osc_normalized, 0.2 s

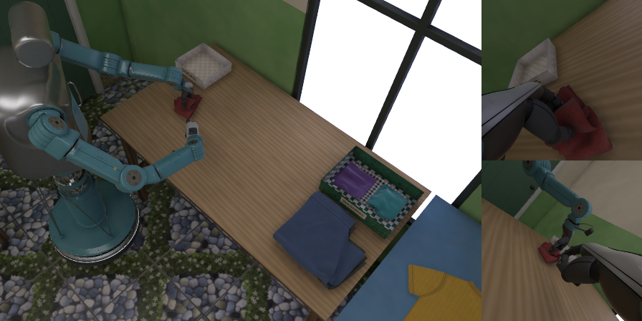R 556 -113 72, 12 42 -90, 24 87 44, 0, tips 33 78 94, 29 110 122, 6 40 64. L 594 113 37, -13 -16 -98, -62 -76 21, 29, tips 15 -24 124, 21 -68 126, 4 -68 125. Base. Camera 304 -1265 1538, 22 53 -82, 94 -35 3

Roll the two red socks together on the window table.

[0.000, 0.000, 0.000, 0.000, 0.000, 0.000, 1.00, 0.000, 0.000, 0.000, 0.000, 0.000, 0.000, 0.000, 0.000, 0.000, 0.017, 0.017, 0.003, 0.056, -0.044, 0.000, 0.34, -0.001, 0.007, 0.002, 0.000, -0.008, 0.000, 0.000, -0.009, 0.000, 0.000, 0.000, 0.000]
